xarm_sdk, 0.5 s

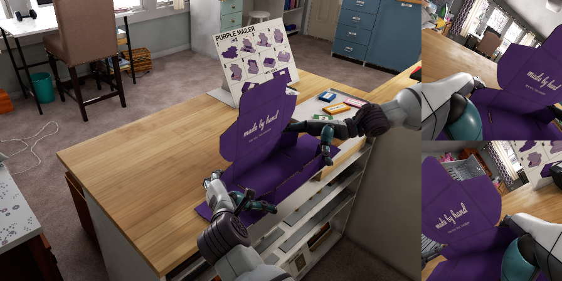R 523 -110 46, -2 91 -41, 100 1 -3, 119, tips 21 -37 136, 30 152 137, 6 153 136. L 522 140 41, 3 -90 -44, -100 -5 2, 119, tips 21 39 136, 30 -148 142, 6 -145 146. Base. Camera 105 647 652, 61 -56 -57, -68 -74 0
right.set_servo_cartesian([522.9, -110.3, 45.9, -176.2, -66.0, 87.0])
right.set_gripper_position(850)
right.move_thumb(20.9, -37.2, 136.3)
right.move_index(29.8, 151.8, 137.5)
right.move_middle(5.8, 153.3, 136.3)
left.set_servo_cartesian([521.8, 139.5, 41.4, 176.9, -63.9, -84.5])
left.set_gripper_position(850)
left.move_thumb(20.7, 38.5, 135.7)
left.move_index(29.7, -147.5, 142.3)
left.move_middle(5.9, -145.4, 145.6)
base.move(0.0, 0.0, 0.0)

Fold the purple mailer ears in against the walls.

right.set_servo_cartesian([525.0, -110.0, 45.6, -175.8, -66.1, 86.7])
right.move_thumb(21.3, -37.0, 135.0)
right.move_index(29.9, 152.1, 138.0)
right.move_middle(5.8, 156.3, 135.1)
left.set_servo_cartesian([522.4, 148.4, 43.8, 176.9, -64.0, -84.6])
left.move_thumb(21.8, 34.4, 137.5)
left.move_index(29.7, -137.0, 148.2)
left.move_middle(5.9, -135.7, 150.5)
base.move(0.0, 0.1, 0.0)
